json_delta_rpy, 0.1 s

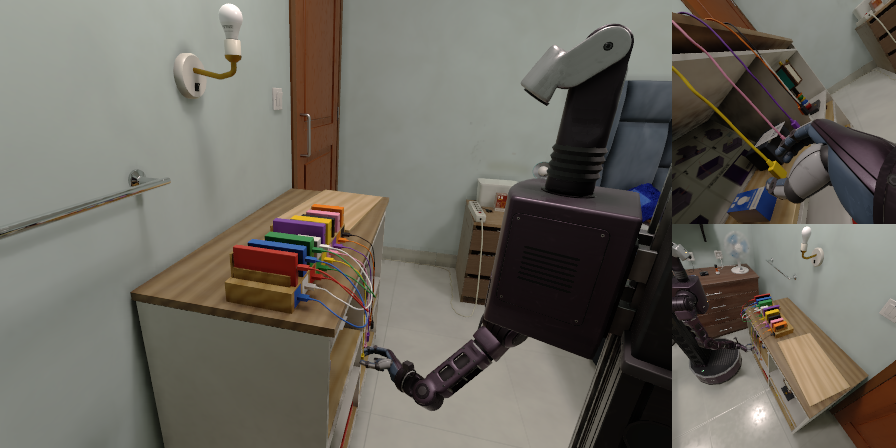R 434 -94 510, 91 40 -12, 41 -91 1, 27, tips 13 20 104, 20 59 106, 6 59 105, -8 34 55, -18 33 50. Base. Camera 9 608 1214, 57 -74 -34, -78 -62 3

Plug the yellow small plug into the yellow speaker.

{"arm": {"position": {"x": 0.1, "y": 0.7, "z": 0.0}, "grip": 0.22}}
